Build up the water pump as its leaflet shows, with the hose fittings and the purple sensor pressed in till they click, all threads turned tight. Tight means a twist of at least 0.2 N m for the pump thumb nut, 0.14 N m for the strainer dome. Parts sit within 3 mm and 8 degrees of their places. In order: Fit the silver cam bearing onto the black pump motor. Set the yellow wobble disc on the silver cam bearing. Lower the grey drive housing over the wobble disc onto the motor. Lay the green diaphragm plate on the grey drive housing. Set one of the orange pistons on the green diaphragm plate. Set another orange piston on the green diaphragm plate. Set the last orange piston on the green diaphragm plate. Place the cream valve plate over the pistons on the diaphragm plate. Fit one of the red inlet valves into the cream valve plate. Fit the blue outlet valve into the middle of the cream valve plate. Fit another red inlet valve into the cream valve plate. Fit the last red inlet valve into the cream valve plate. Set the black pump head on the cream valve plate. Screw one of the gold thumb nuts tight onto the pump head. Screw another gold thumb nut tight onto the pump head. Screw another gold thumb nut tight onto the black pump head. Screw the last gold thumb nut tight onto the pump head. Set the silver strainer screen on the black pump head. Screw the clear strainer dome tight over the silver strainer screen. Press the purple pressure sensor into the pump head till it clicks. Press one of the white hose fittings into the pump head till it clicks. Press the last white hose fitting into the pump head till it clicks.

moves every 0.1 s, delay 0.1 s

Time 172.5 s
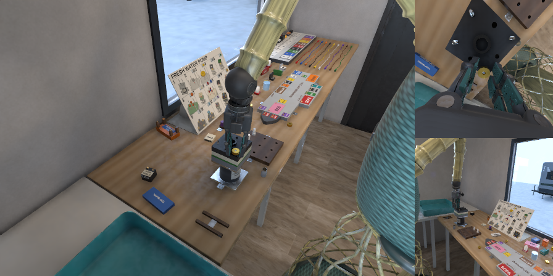C539 R520633407500600500599500485031e581481450

R500500499499447500500e503525539
R500500499500448500500e503525536
R499500500500448500500
R500500500500448500500e503524529
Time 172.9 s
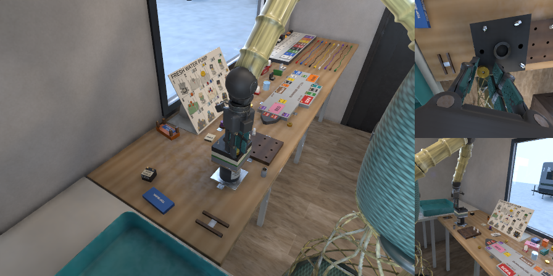C539 R521633407500600500580500560031e582491466

R500500500500448500500
R500501499500447500500e502523524
R500500499500447500500
R500500500500448500500e503522520
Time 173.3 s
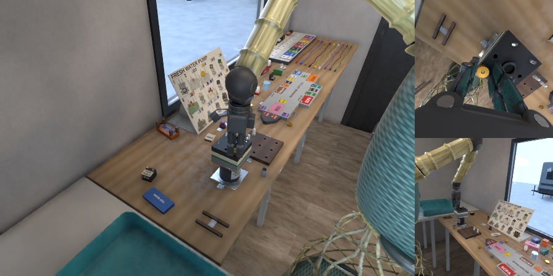C539 R521633408500600500502500600031e583503480

R500500500500448500500
R500500499499448500500e502520516
R500500499499448500500e502520516
R500501499500447500500e501519514
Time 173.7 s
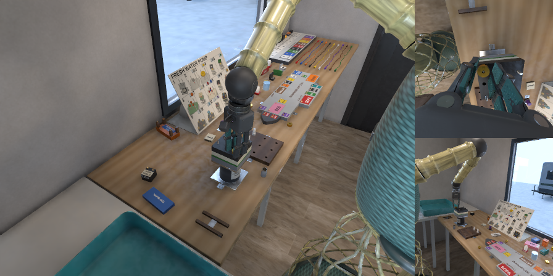C539 R521633408500600500437500578031e584510486

R500500500500448500500e501517511
R500500500500449500500e502515510
R500500499500450500500e501515509
R500500499500450501500
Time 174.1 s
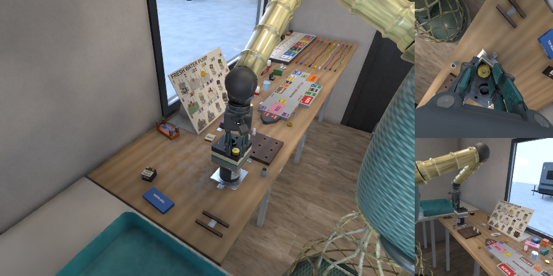C539 R521633408500600500400500500031e585520492

R500500500500450500500e501513508
R500499500500450500500
R500500500500450500500e501513507
R500501499500450500500
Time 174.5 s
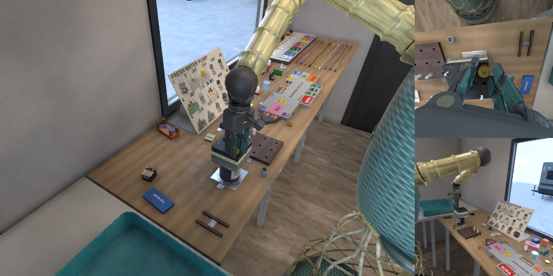C539 R521633408500600500428500430031e585525495

R500500499500450500500e501513506
R500499500500450500500
R500500500499450500500e502511506
R500500500499462500500
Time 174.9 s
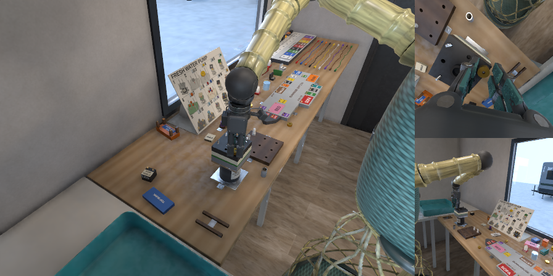C539 R521633408500600500497500400031e586530497

R500501500500482500500
R500500499
Re500503501
hold
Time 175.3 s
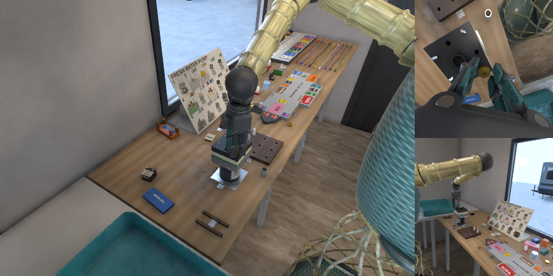C539 R521633407500600500522500403031e586531498

hold
R500500500500500500481
hold
hold
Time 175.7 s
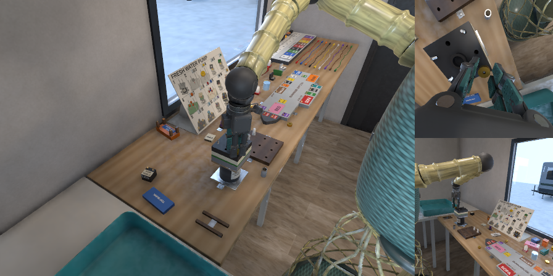C539 R521633408500600500522500403023e586531498

hold
R500500500500512500500
R500500500500532500500e499494497
R500500500500545500500
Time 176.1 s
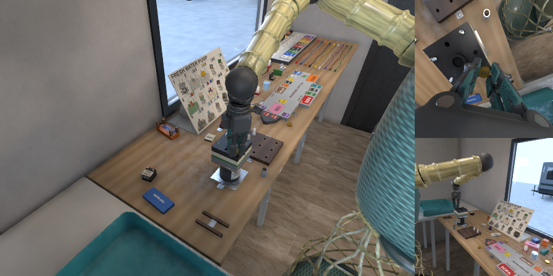C539 R521633408500600500508500400022e586530497

R500500500500550500500e499489495
R500500500500550500500e499491495
R500500500500550500500e499489494
R500499500500550499500e499488493
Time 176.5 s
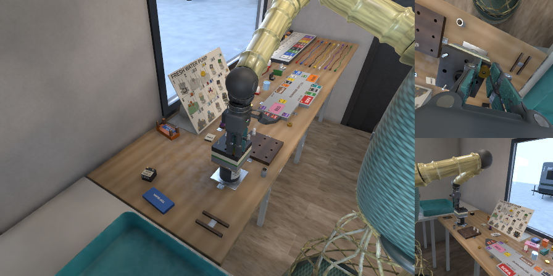C539 R521633407500600500438499422022e585525495

R500499500500550499500e499488493
R500499500501550500500e498487492
R500499500501550500500
R500499500500550499500e498485490
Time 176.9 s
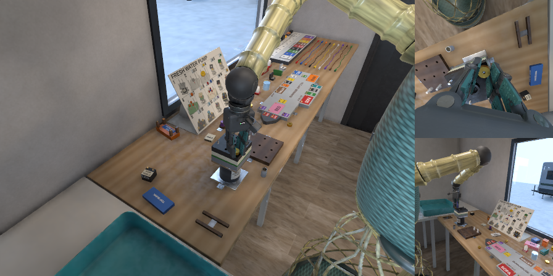C539 R521633407499600500401499487022e585519492

R500499500500551499500e498486490
R500499501501552499500e498484489
R500499501501552499500
R500499501500553499500e498482486
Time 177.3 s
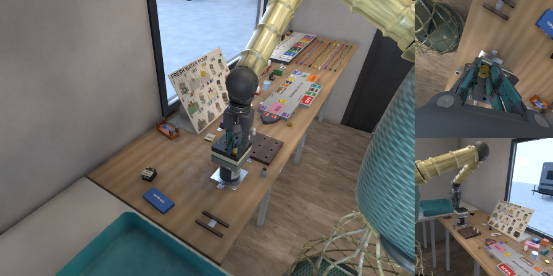C539 R521633407499600500421500561022e584512487

R500499501500553499500e498483486
R500499501500552499500e498482485
R500499501500552499500e497481482
R500499501500553499500e498480481
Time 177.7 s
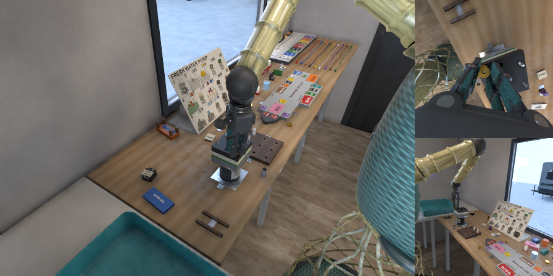C539 R521633407499600500479500598022e584506482

R500499501500553499500e498479479
R500499501500553499500e497478477
R501499501500553499500e497477474
R501499501501553499500e497476471
